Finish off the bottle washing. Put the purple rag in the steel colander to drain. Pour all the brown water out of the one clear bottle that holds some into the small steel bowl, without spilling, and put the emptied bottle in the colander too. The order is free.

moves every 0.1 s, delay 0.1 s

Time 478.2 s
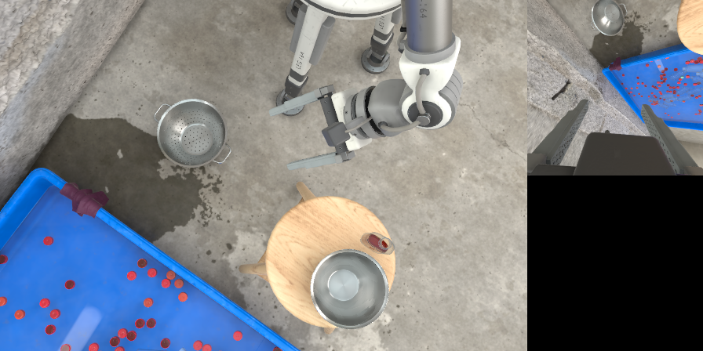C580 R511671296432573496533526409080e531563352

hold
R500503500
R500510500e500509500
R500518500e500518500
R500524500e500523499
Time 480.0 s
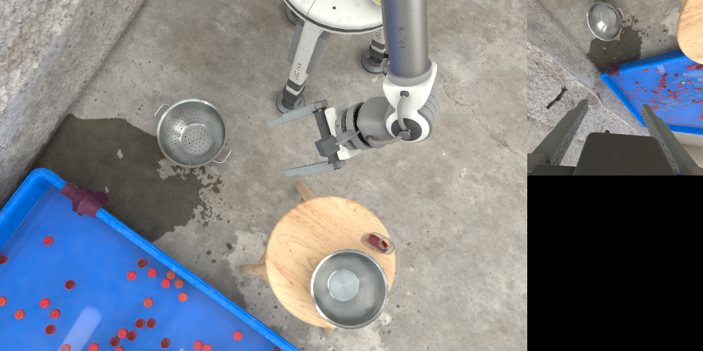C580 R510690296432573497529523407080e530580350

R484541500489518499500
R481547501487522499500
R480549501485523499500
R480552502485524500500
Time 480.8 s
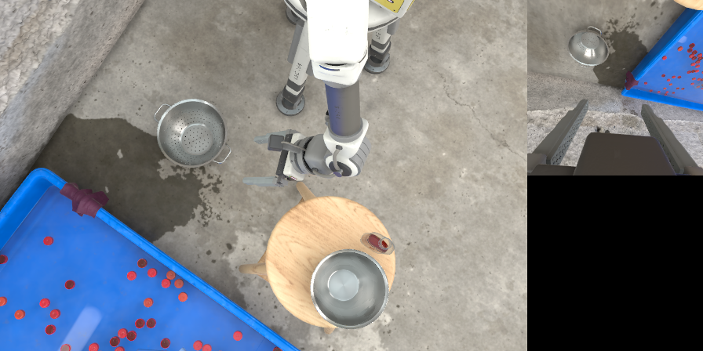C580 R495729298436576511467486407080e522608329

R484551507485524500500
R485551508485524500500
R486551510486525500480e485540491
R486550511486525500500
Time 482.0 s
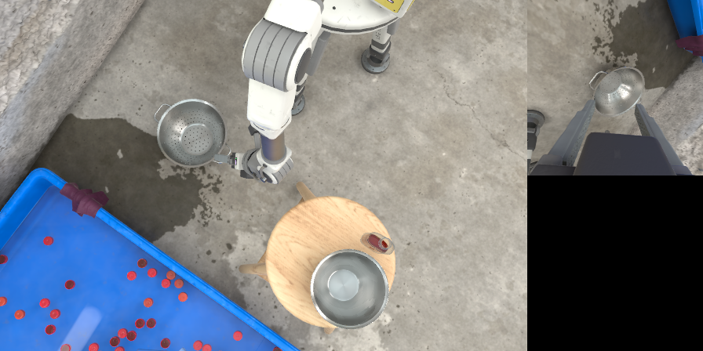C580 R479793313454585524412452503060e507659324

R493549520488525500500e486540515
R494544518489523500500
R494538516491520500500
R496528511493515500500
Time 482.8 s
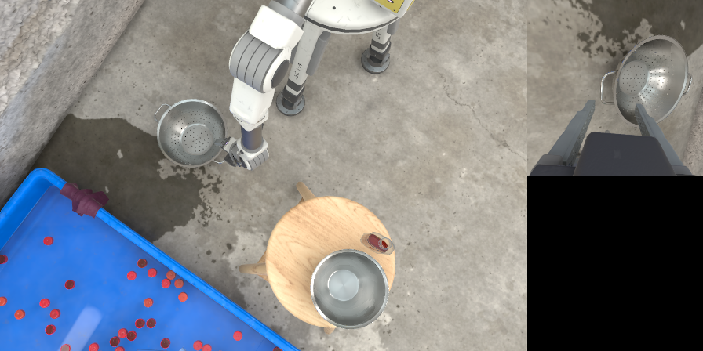C580 R474819324466591524426458553060e502679333

hold
R498504498498500497500
R496510496496500494500
R493517496494499492500
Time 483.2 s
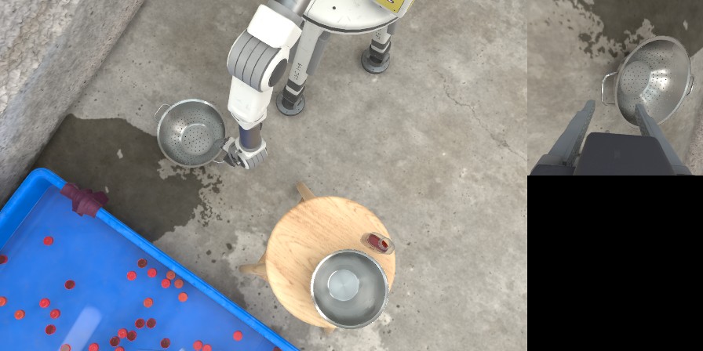C580 R474821323469593522424462553060e499680335

R492523496493499491500
R490527499495499493500
R492528501497500496496
R494526502
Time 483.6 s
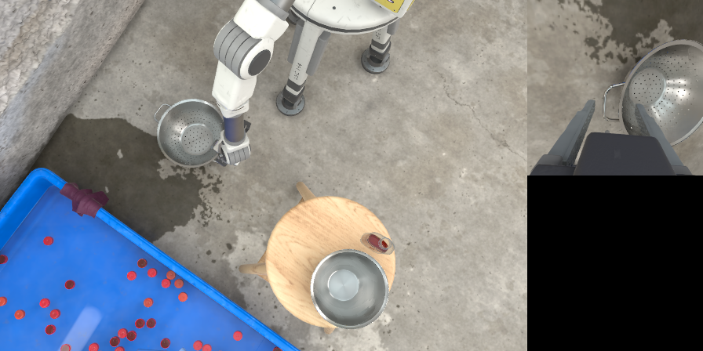C580 R470831322479596515421474555057e494691344

R495521503499500500496
R497513502
R499505500500500500496
hold
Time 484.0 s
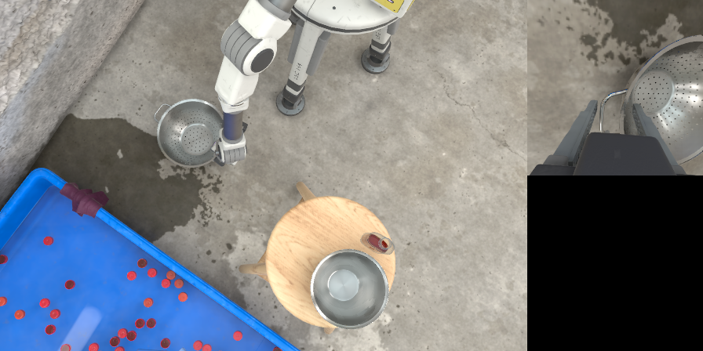C580 R469837323479597515421474555049e496699349

R500500500500500500497
hold
R500499500500499500496
hold
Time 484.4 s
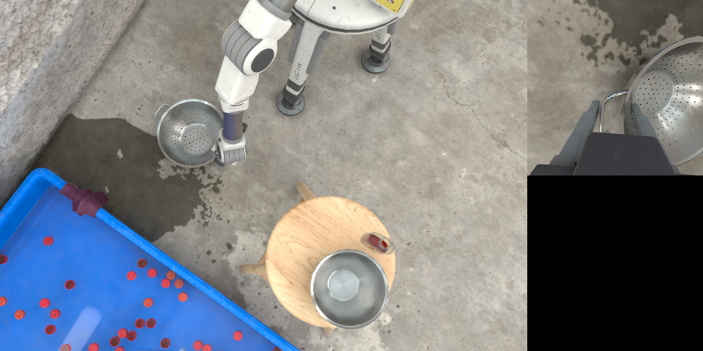C580 R469837323479597515420474555042e496699348

R500500500500500500496
hold
R500500500500500500496
hold
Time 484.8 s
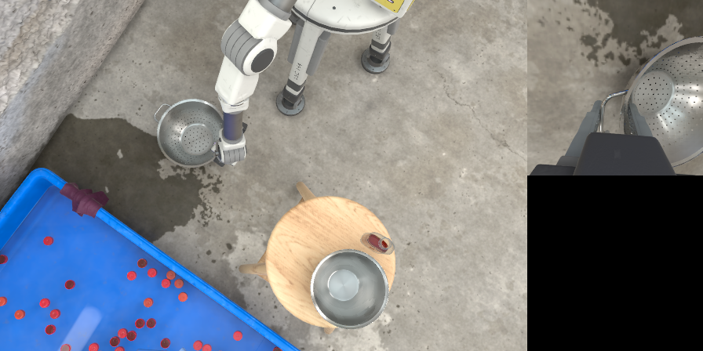C580 R469837323479597515420474555034e496699348

R500500500500500500496
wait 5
R498495501
R494487504501500501500
R490480506501500502500
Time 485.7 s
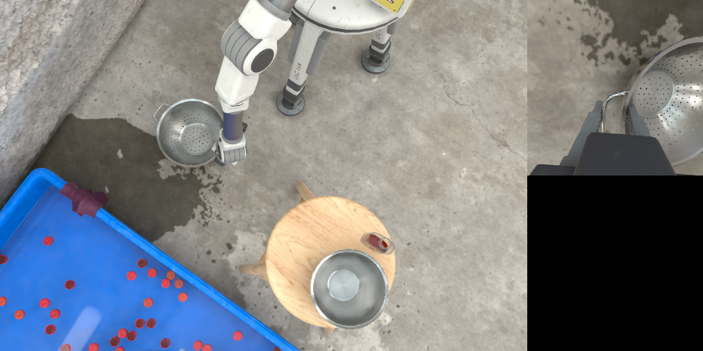C580 R468836324479597515420474555034e495696347

R488478508502500502500e488474493
R486477510502500503506e487475495
R484478511502500503500e489476496
R483479512503500504506
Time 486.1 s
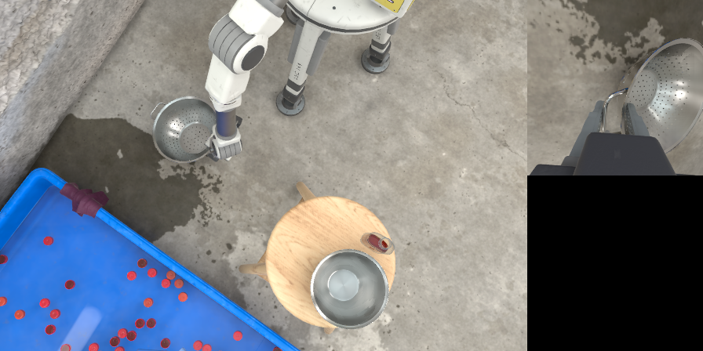C580 R463827327475595517421470554031e490685345

R482481512504500505506
R482482513505500507506
R481482514507500509506
R481484514508500512506
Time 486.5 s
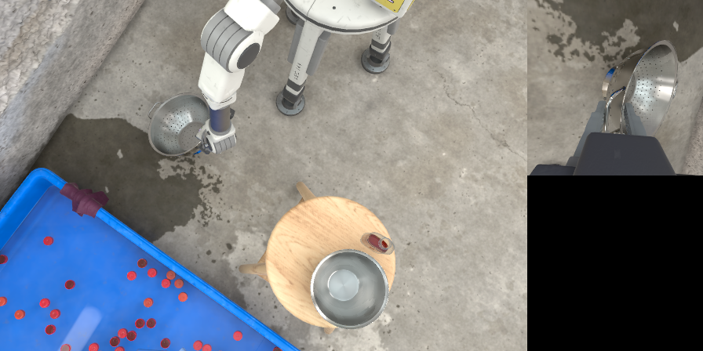C580 R456819332467592522424460552025e490679341

R481485513509500514506
R482486512511500515506
R485488511511500515506
R488491509510500515506
